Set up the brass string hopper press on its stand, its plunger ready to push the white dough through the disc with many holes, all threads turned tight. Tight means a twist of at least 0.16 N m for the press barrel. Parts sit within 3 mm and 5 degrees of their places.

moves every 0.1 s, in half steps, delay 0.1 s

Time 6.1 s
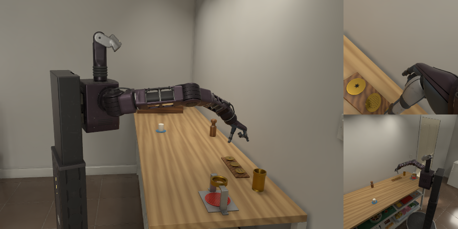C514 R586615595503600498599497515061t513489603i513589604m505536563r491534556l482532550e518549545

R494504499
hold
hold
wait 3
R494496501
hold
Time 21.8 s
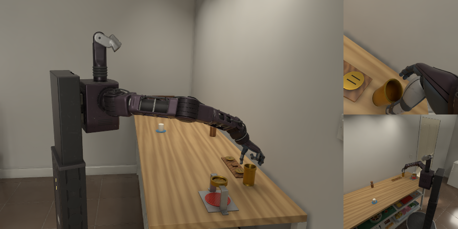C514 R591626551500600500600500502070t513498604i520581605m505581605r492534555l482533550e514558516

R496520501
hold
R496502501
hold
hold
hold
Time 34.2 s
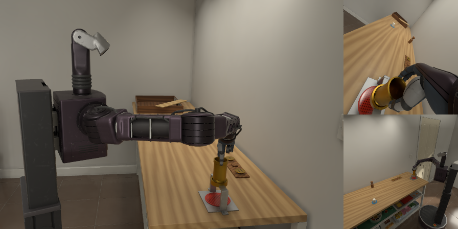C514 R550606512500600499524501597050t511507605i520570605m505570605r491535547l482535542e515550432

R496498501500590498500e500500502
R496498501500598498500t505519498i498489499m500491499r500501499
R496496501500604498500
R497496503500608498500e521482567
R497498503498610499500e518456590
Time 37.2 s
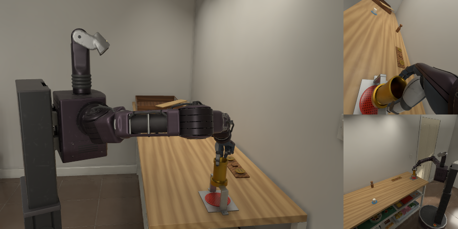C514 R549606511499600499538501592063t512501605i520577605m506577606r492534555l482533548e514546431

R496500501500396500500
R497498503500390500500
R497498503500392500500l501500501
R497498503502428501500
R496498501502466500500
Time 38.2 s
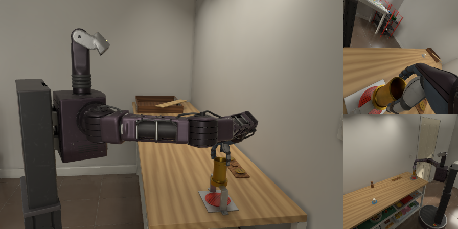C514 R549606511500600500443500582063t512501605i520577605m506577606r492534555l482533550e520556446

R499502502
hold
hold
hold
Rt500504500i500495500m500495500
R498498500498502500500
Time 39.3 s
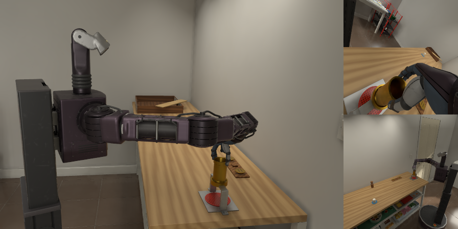C514 R549606512500600500444500583054t513506605i520573605m506572605r492534555l482533550e520556446

R496498501500532500500t501509500i499494500m500492499r500500498l500500499
R496498501500564498500t501516499i499490500m500490499l500500498
R498498499500592498500t502518498r500500497e478474433
R498498499500602498500t502519497i499491499m499491498l501500498
R498500499500598500500i499490499m499490498r500500498l501500498
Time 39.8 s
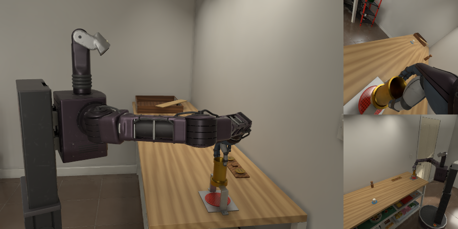C514 R550606512500600499490501600050t512508605i520572606m506571605r492534553l482533548e516551435

R496498501502594500500t502517498r500500498
R496498501502588500500r500500498l500500498
R496498501500586500500e497492497
R496498501498594500500r500500498l500500498e508524506
R498498500500608498500
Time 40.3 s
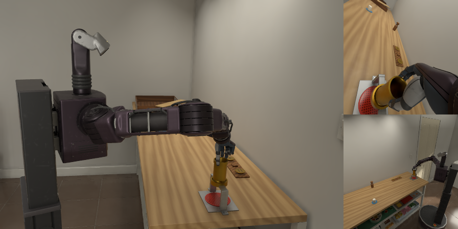C514 R549606512500600499556501583050t512509604i520571605m505571605r492534550l482533545e514544432

R498498500500616498500e519496553
R497498503500616498500r500501498l500501499e519470580
R497498503500614498500e513442604
R498498500498614499500e503424621
R498498500498616499500e490420634
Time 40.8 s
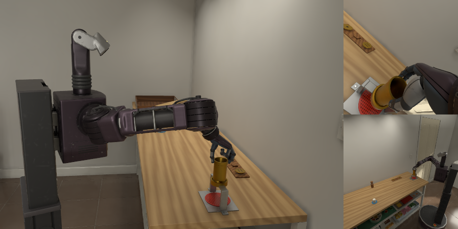C514 R549607512500600501600501495050t512508604i520571605m505571605r492535548l482534544e518538452

R498496500498610499500e479432633
R498496500498578499500e480456594
hold
R498496500500510500500
hold
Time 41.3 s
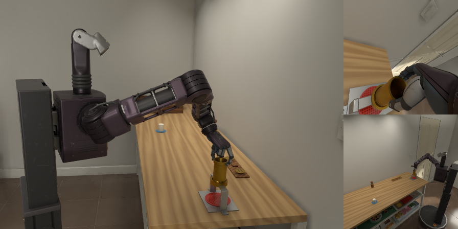C514 R549607512500600500578500437050t512508605i520571605m505571605r492535548l482534543e515529470

hold
R498496500498496499500t501510500i500495500m500495500r500501500e497494503
R498494500498490500500t500501500i500499500m500499500r500500499e494486499
R496494501500472500500t500498500i500502500m500502500r500499500
R496496501500450500500t500497500i500504500m500504500r500499500
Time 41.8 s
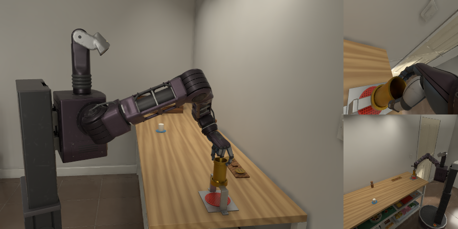C514 R550606512500600500579500439052t512506605i520571605m505570605r492535547l482534543e515528470

R496498499500424500500t500496500i500506500m500506500r500500501l500500501
R496500501500404500500i500504500r500501504l500498502e512532396
R496500501500394502500r500499504l500499504e517572368
R498500499500390502500r500499503e511598359
R500498498500390500500l500500502
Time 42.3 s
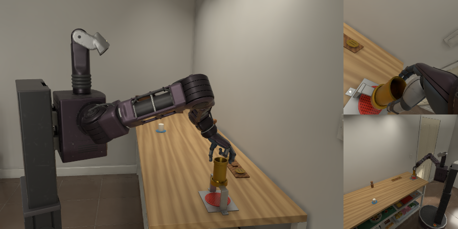C514 R549606512499600499600501500062t512502605i520577605m505577605r492534551l482533546e516532452

R498500499502392500500r500500502l500500501
R497498503502400500500l500500501
R498500500502408500500l500500501
R500498502502412500500r500500502l500500501
R500498502500414500500l501500502
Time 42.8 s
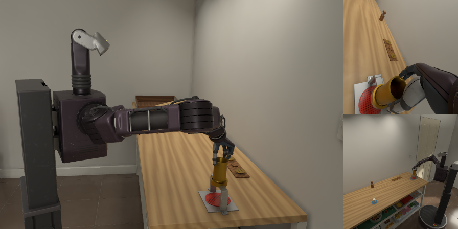C514 R549606512500600499558501582063t512502605i520577605m505577605r492534553l482533548e514544432

R500498502500412500500
R498500500500406500500
R496500501500396502500
R495500503500390502500
R495498503500392500500
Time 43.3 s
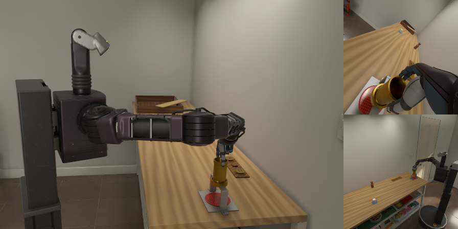C514 R550606511500600499491501600063t512502605i520577605m505577605r492534555l482533550e517552436

R497498503502426500500
hold
hold
hold
hold
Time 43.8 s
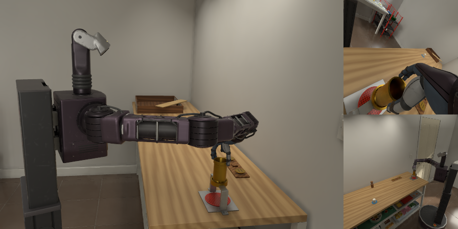C514 R549606512500600500443500582063t512502605i520577605m505577605r492534555l482533550e520556446

Rt500504500i500495500m501495500
hold
R496498501500502500500t500504500i500495500m500495500
Rt500504500i500495500m500495500
R498500500500502500500t500504500i500501500m500499500
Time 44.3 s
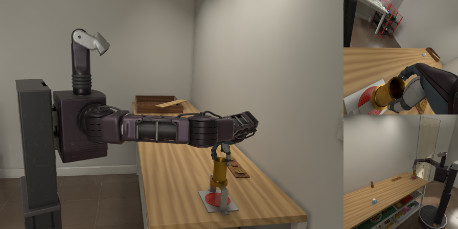C514 R549606512500600500444500583055t512505605i520573605m505573605r492534555l482533550e520556446

R498500500500504498500t501500500i500499500
R498498500500516498500t501506500i499496500m500496499l500500499e497488486
R498498500500532500500t501513500i499492500m500492499r500500498l500500498
R498498499500564500500t501518498i499490499m500490498
R498500499500592498500r500500497l500500498
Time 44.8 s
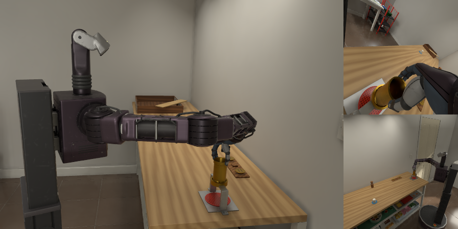C514 R549606512500600499457500590051t512507605i520571605m505571605r492534554l482533549e519554441

R498498499500604498500t501518498i499489499m500490498l500500498e474464436
R498498499500598500500r500500498e478448462
R498498500502592500500r500500498l501500498
R496498501502586500500t502517498r499500498e490464492
R496500499500582500500e497494495
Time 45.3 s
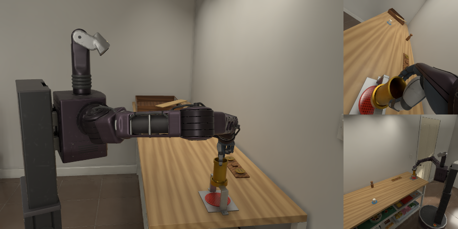C514 R549606512500600499530501595050t512508605i520571605m506571605r492534551l482533546e515546432

R498500499500592500500r500500498l500500498e505514505
R498498500500604498500
R498498500500612498500
R498498500500616498500e520480575
R496498501500616498500r499501499l500501499e514450600
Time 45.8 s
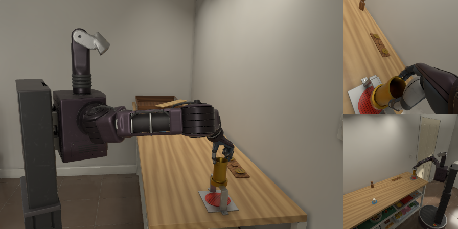C514 R549606512499600500590501544050t513508605i521571605m506571605r492533548l482533544e516545436

R496498501498614499500e503426621
R496498501498614499500e488418637
R498498500498612499500e477430633
R498496500500580498500r500501500l500501500e478456594
R498496500500538498500
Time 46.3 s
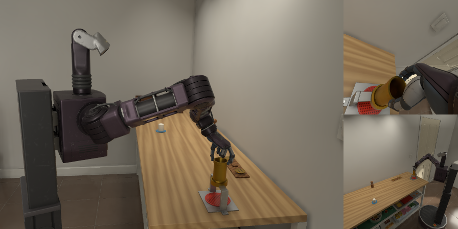C514 R549606512499600499587500451050t513508605i520571605m506571605r491534548l482534543e516530465

hold
hold
Ri499491499m499492499r500501499
Rt501511500i499494500m499495500
R496498501500496500500t500502500i500499500m500499500r500499500e497492503
R496498501500486500500t500498500i500502500m501502500r500499501e495486497
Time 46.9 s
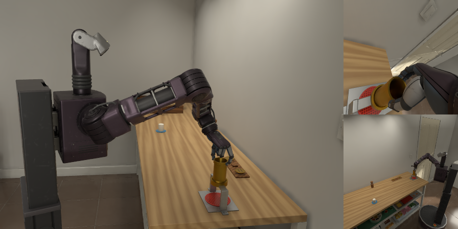C514 R549606512500600499578500437051t513507605i520570605m505570605r492536547l482535543e515528471

R496498501500466500500t500496500i500504500m501504500
R496498501500442500500t500495500i500506500m500506500r500500501l500499501
R498500499500416500500t500497500m500505500r500499502e507510418
R496502499500400502500i500502500m500503500r500499505l501498503e515544385
R496500501502392501500r500500504l501498503e516578362
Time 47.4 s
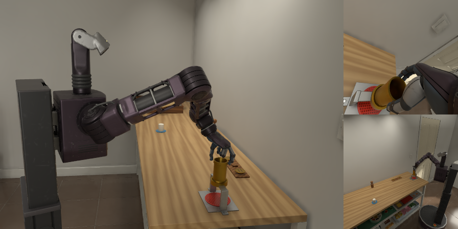C514 R549606512500600499595500469062t513502605i520577605m506576606r492534549l482534544e514526463

R498498500502392500500r500500503l500499504e507590369
R500498500502390500500r500500502l500500503
R498498500500394500500e486550419
R498498500500400500500r500500502
R498500500502408500500l500500501
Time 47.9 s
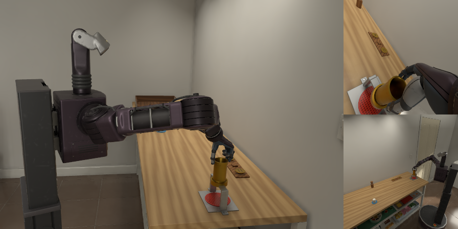C514 R549606512500600499577501564063t513502605i520577605m506577606r492534554l482533549e515544433

R500498502502412500500
R500498502502416500500r500500501
R499498502500412500500e511532512
R498500500500402500500
R496500501500394500500
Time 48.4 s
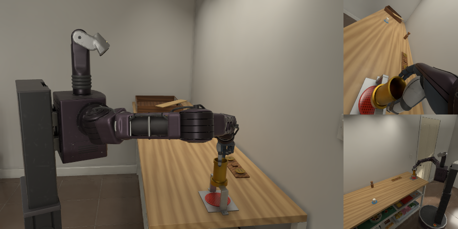C514 R550606512500600499512501599063t513502605i520577605m506577606r492534555l482533550e516551434

R496500501500390502500
R497498503502400501500e523518577
R497498503502438500500
hold
hold
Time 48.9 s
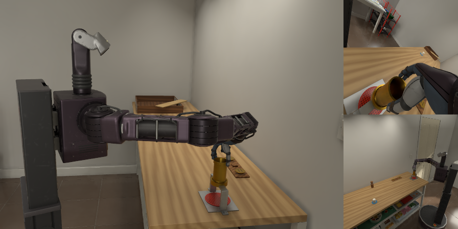C514 R550606512499600500444499583063t513502605i520577605m506577606r492534555l482533550e520555446

hold
hold
hold
Rt500504500i500495500m500495500
R496498501500502500500
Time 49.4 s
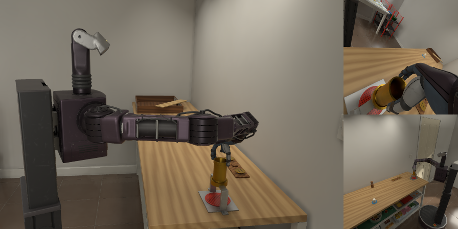C514 R549606512500600500443500582062t513502605i520577605m506577606r492534555l482533550e520555447

Rt500504500i500495500m500495500
R498498500500506500500t500504500i500495500m500495500
R498498500500516500500t500504500m499500500
R498498500500532500500t499500500i499500500m499499500
R498500500500564498500t500507500i499497500m500496499r500500499
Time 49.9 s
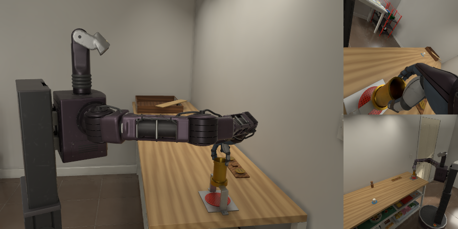C514 R549606512500600500447500585053t513506605i521571605m506572606r492534555l482533550e520555445

R498500500500592498500t501514499i499493499m500492498r500500497l501500498
R498498499500602498500t502518498i499490499m500490498e475464438
R498498499500598500500e478446462
R498498500500590500500t502518498i499488499m500489498r500500498l501500498
R496498501502586500500r500500498e489466488
